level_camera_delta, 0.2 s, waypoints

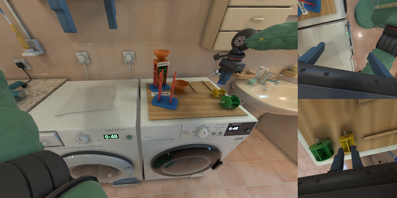R 426 273 517, 1 100 2, -5 -2 100, 18. L -114 2 263, 0 100 0, -35 0 -94, 110. Head 21 37. Camera 1243, 0 61 79, 100 0 0

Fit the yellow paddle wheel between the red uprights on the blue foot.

R514527501501499501500 L500500500
